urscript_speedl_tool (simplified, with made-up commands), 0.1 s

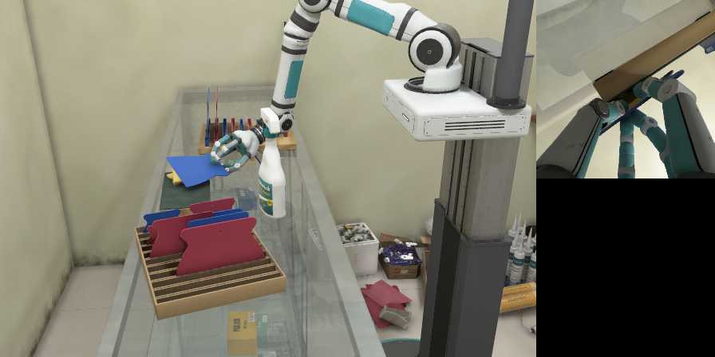R -174 632 1569, -79 39 -47, -34 -92 -19, 3, tips 0 -8 146, 31 -13 147, 6 8 143, -5 10 143, -34 -6 147. Base. Camera 696, -1 40 92, 100 2 0

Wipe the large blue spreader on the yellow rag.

speedl(in_tool([-0.188, -0.014, -0.026, -0.02, -0.84, 0.21]), a=5)
rq_move(255)
set_thumb([0.000, 0.015, -0.010])
set_index([-0.005, 0.021, -0.001])
set_middle([0.000, 0.000, 0.000])
set_ring([0.000, 0.000, 0.000])
set_little([0.000, 0.000, 0.000])
set_base([0.000, 0.000, 0.00])
